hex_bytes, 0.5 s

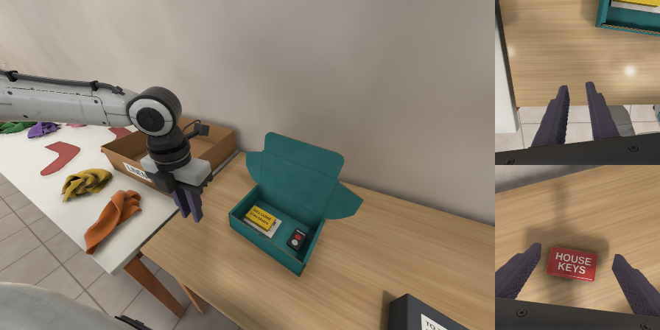R 831 438 125, 38 88 27, 58 0 -81, 103. L -138 349 252, 0 100 0, 93 0 -35, 25. Base. Camera 511, 0 61 79, 100 0 0

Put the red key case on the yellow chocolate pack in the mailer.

6BD7D9A0F8088007F032D800800800800800800CEE800800800
